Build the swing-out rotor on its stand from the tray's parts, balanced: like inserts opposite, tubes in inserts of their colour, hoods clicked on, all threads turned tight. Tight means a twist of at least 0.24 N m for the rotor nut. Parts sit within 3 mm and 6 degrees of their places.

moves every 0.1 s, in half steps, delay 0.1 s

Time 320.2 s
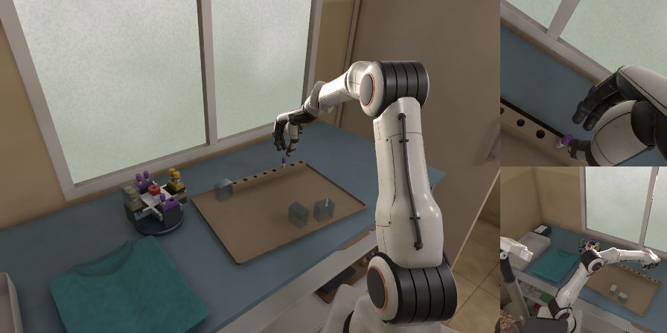C532 R539648520496600506450493586024t522544677i533589678m509590678r486557594l470556585e571549394

R501508498
R499518497
R499534497
R499542497
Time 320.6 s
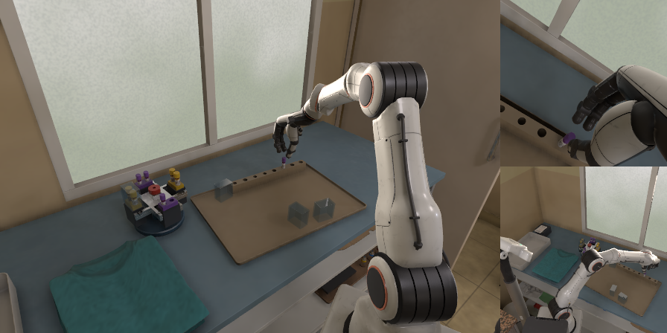C532 R539651520496600506450493586024t522544677i533589678m509590678r486557594l470556585e571550395

R499540497
R499524497
R499510497
hold
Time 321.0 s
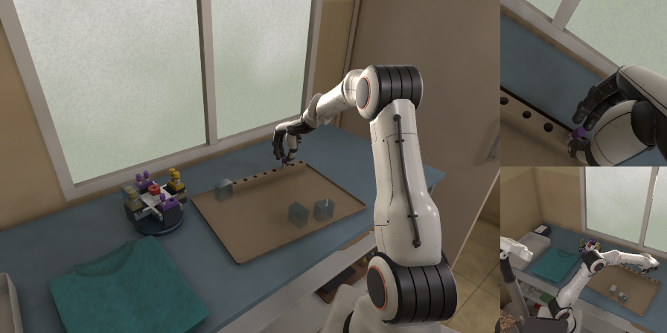C532 R539658520496600506450493586024t522544677i533589678m509590678r486557594l470556585e571552397

hold
Rt500504500i500497500m500496500
Rt500506500i500495500m500494500
Rt500506500
Rt500506500i500495500m500494500
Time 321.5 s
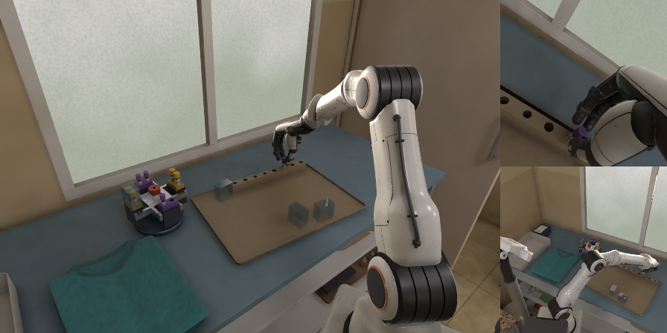C532 R539658520496600506450493586016t522548677i534586678m509585679r486557594l470556585e571552397

Rt500505500i500495500m500494500
Rt500505500i500495500m500494500
Rt500501499i500499500m500498499
Rt500506498i500499499m500498498r500500499l500500499
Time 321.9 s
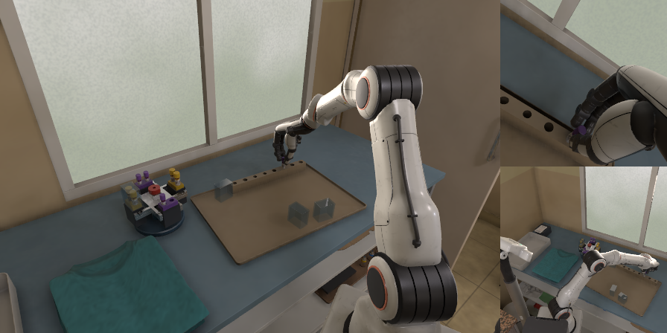C532 R539658520496600506450493586008t522551678i534581679m509580679r486557594l470556585e571552397

Rt500510496i499497498m500497497r500500496l501500496
Rt501512496i499495498m500495497
Rr500500496l501501496
Rr500500496l501501496
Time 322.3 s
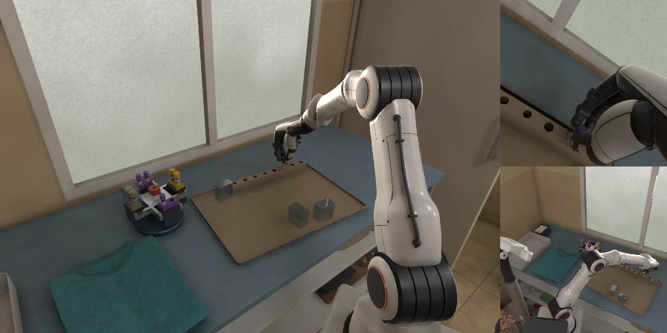C532 R539658520496600506450493586006t522553676i534582678m509580678r486557591l470556582e571552397

Rr500500496
Rr500501496l500501497
Rr500501496l500501497
R502494497
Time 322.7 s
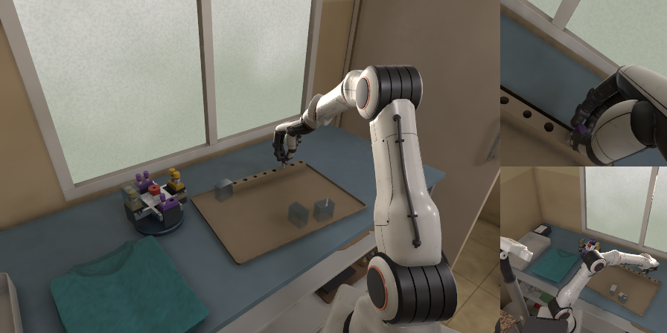C532 R539658520496600506450493586006t522554676i534582678m509580678r486557586l470557578e571552397

R502482497r500501496l500501497
R501466498
R498436499
R496414495r499502498l500501498
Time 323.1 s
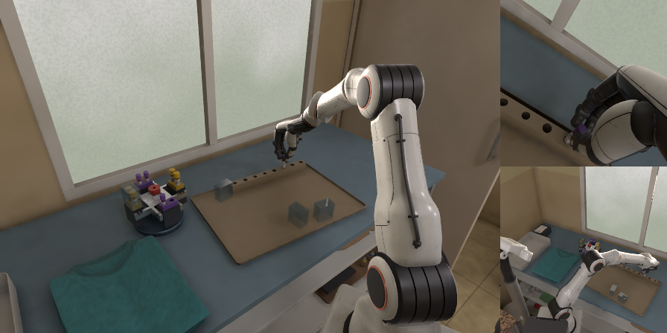C532 R539655520496600506450493586006t522554676i534582678m509580678r486558582l469558574e571551396

R479414477
R455428458
R435450443i499494498r499502499
R425468434
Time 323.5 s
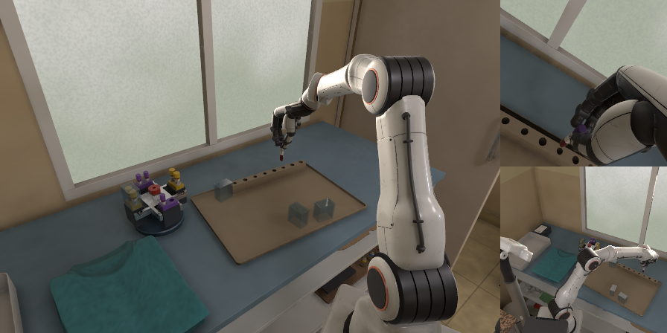C532 R534638516496600506450492586006t522554676i534582678m509580678r486560580l469559572e570545388

R422480432
R420482431
R421484430498502499500
R420486429
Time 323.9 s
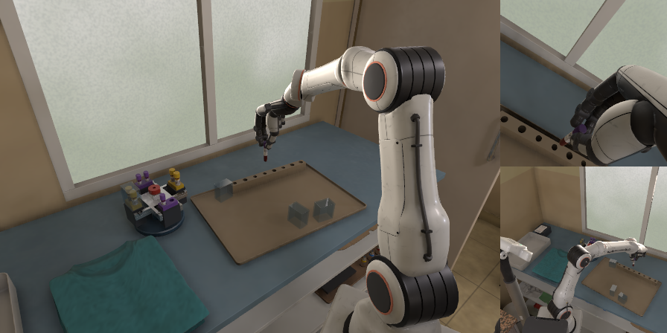C532 R516633500496600507450492586005t522554676i534581678m509579677r485561579l469559572e565539374

R421488430
R421488430499500502500
R422488432
R421488430
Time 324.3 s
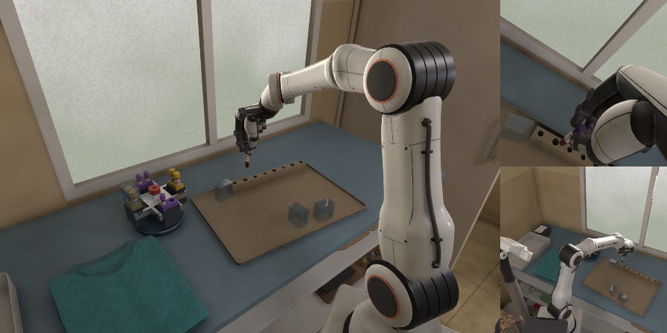C532 R501631487496600507451493587005t522554676i534581678m509579677r485561579l469559572e564536367

R421488430
R423488431
R420488431
R420488431
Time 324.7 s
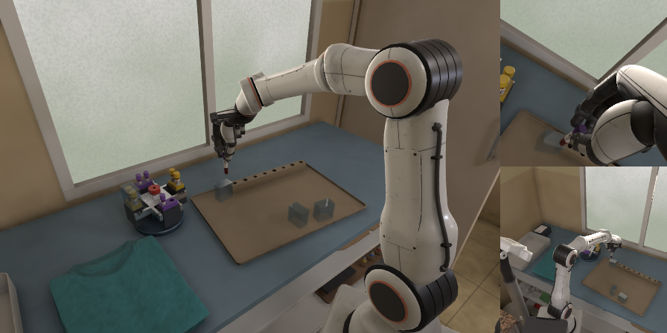C532 R481628470496600507451493587005t522554676i534581678m509579677r485561579l469559572e561535359

R421488430497502501500
R423488431
R425490432500500500500
R423492431
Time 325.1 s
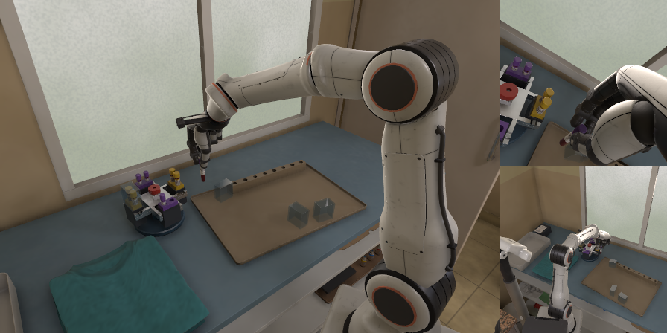C532 R466626457497600506452493588005t522554676i534581678m509579677r485561579l469559572e559535357

R426496433t501509498i498493498m500496499
R430502438499500502500
R452508456
R472512473
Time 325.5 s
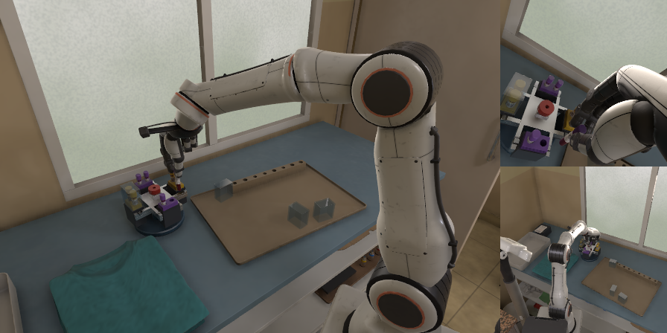C532 R450625443497600507453493588005t522554676i534581678m509579678r485561579l469559572e554535355

R490508489
hold
hold
hold
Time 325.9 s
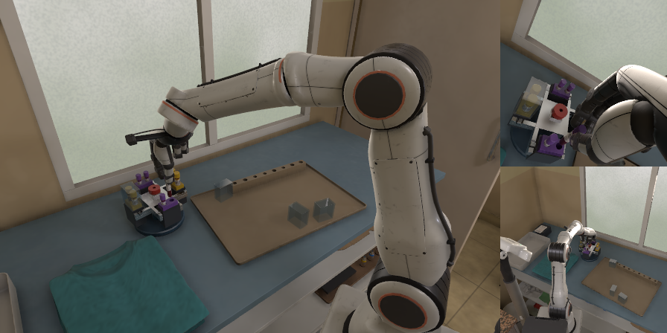C532 R446628439496600506453493588005t522554677i534581678m509579678r485561579l469559572e552536355

hold
hold
R506498501
hold
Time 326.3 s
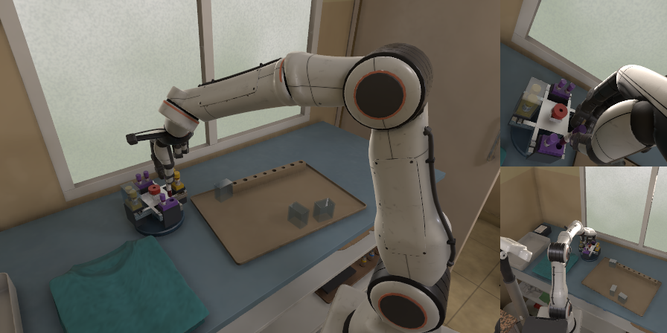C532 R446627440496600506453493588005t522554677i534581678m509579678r485561579l469559572e552536355

hold
hold
R503500499
R506504499497500501500
R506508499
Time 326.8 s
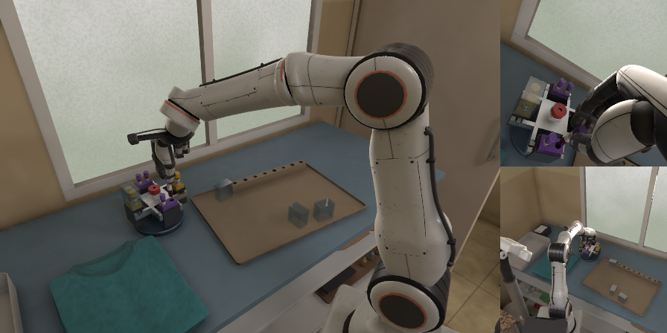C532 R447628440496600505452493588005t522554677i534581678m509579678r485561579l469559572e553536356

R504510498
R502510497499500502500
R503508499
R502508501
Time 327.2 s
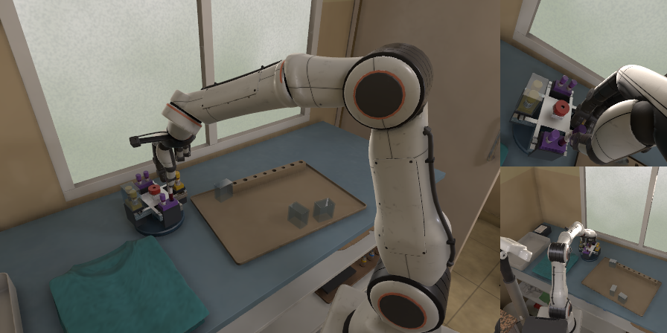C532 R447630439495600504453494588005t522554677i534581678m509579678r485561579l469559572e552536356

R503508499
hold
hold
R501498498
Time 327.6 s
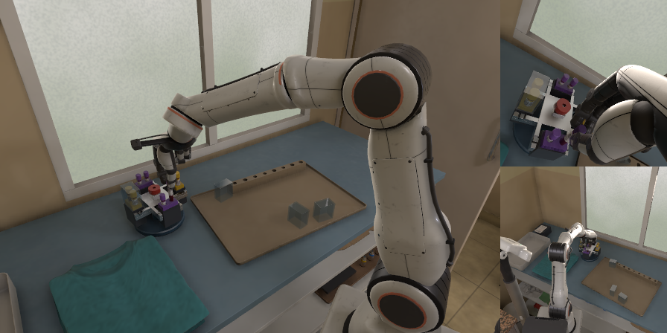C532 R447632440495600504453494588005t522554677i534581678m509579678r485561579l469559572e552536356

hold
R503500499
R503504499t502509497m500497499
R503510499
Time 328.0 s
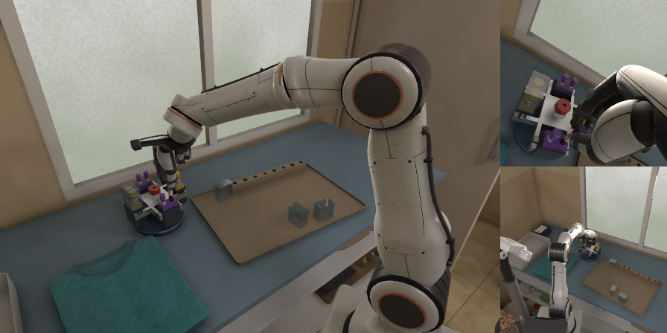C532 R447632439495600504453494588005t522554677i534581678m509579678r485561579l469559572e552536356

R503520499
R503530499
R503534499
R503530499
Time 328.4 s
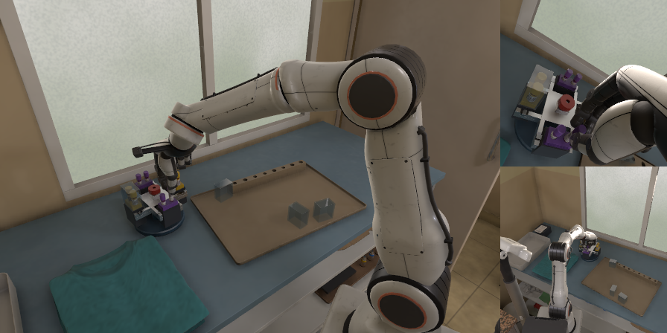C532 R447638439496600504453494588005t522554676i534581678m509579678r485561579l469559572e551537357

R503522499
R503514499t501506498i499495498m500498499
Rt500502500i500499500m500499500
Rt500499500i500501500m500501500
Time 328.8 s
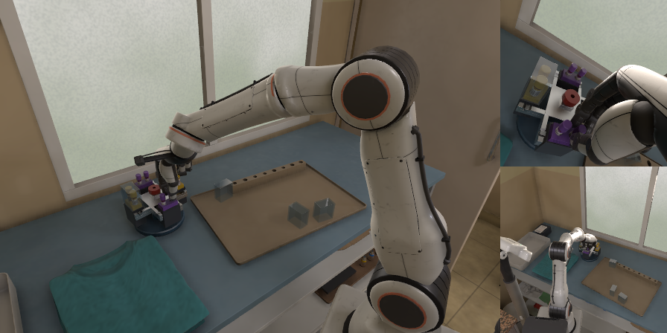C532 R447642440495600504453494588006t522553676i534581678m509579678r485561579l469559572e549537358

Rt500499500i500502500m500502500
Rt500498500i500502500m500503500
Rt500498500i500502500m500503500
Rt500495500i499505500m500507500r500499502l500499502
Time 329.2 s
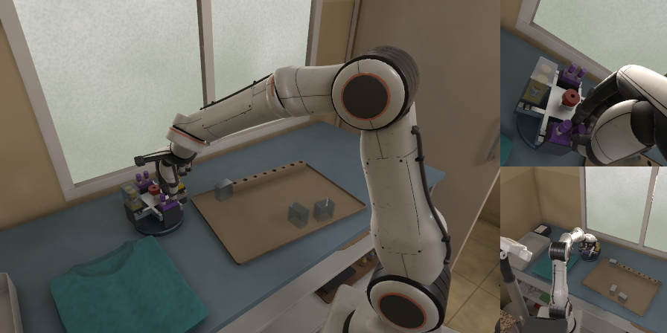C532 R447642440495600504453494588010t522551677i534584678m509582678r485561579l469559572e549537358

Ri499504500r500498506l501498505
Rt499496500i500502500m500504500r501495507l502496506
Rr500498508l501498507
Ri500499500
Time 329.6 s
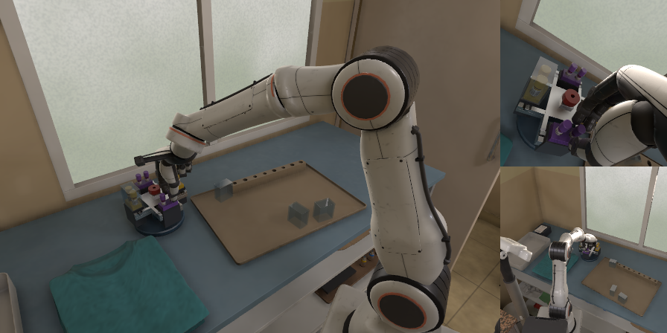C532 R447642440495600504453494588020t522546677i534588678m509588678r486557587l470556578e549537358

Rr500501505l500500505
Rr500500503l501500502
Rr500500503l501500503
Rr500500502l501500502
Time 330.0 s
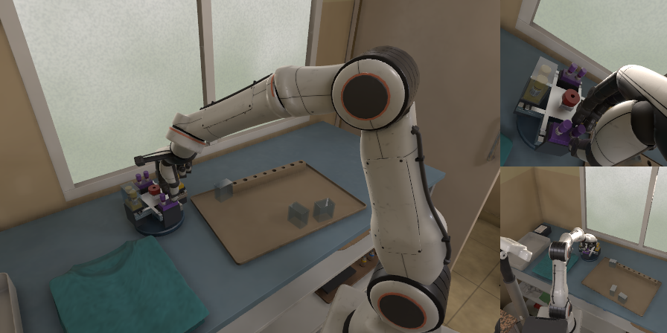C532 R447642440495600504453494588020t521546677i534587678m509588678r486558592l470556583e549537358

R503496499
R506482499
R516466501r500499501
R545454504500502500500
R575454509t500497500i500503500m500503500
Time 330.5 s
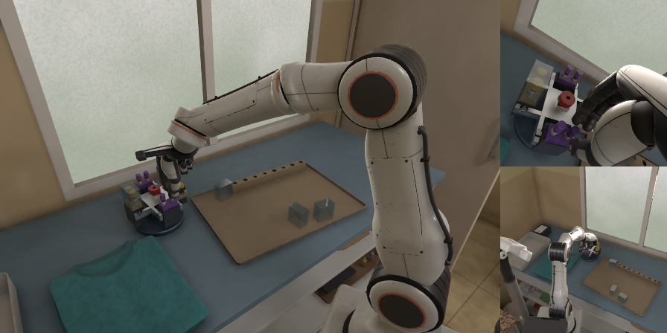C532 R451636440495600505453494588020t521546677i534587678m509588678r486557594l470556585e554536356

R599470512t500491500i500509500m500508500
R609492514498502499500t500488500i500512500m500511500
R615508515t500491500i500509500
R614514514499502497500
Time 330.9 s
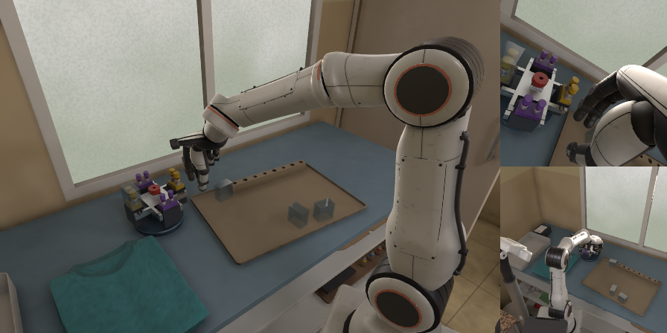C532 R470633443495600504454494589039t521537677i534597678m509597678r486557594l470556585e564533350

R613518512
R613518512499504497500
R612518513
R611518515
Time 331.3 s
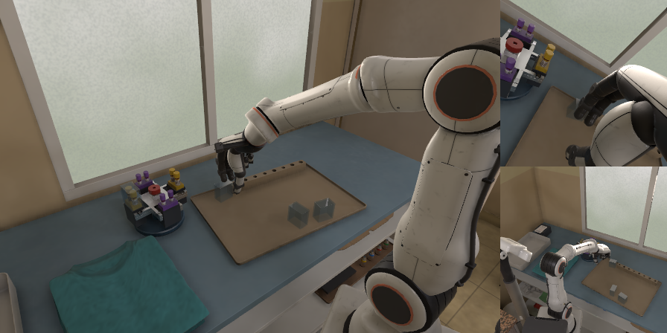C532 R498637446495600504455494589043t521534677i534599678m509599678r486557594l470556585e576532340

R611518515499502497500
R612520513
R612520513498504496500
R614520514
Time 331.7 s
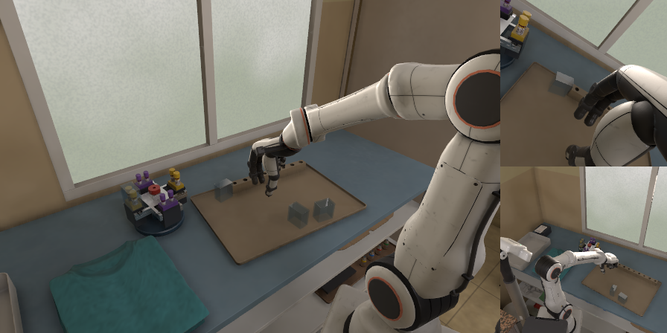C532 R518641449495600504456494590043t521534677i534599678m509599678r486557594l470556585e578532335

R612520513500502496500
R611520515500502496500
R611522515
R611524515499502497500
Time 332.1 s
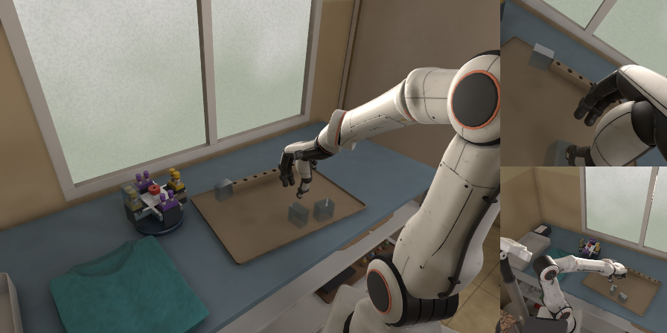C532 R543645452496600504458495591043t521534677i534599678m509599678r486557594l470556585e577532333

R606528512
R592530511498502496500
R566530508
R537524504
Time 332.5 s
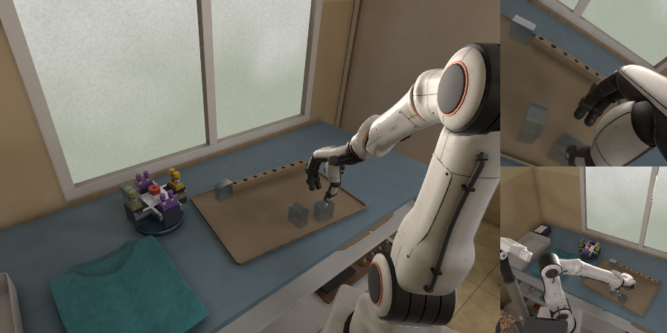C532 R564650455497600504459495591043t521534677i534599678m509599678r486557594l470556585e575532338

R513514501
hold
hold
hold
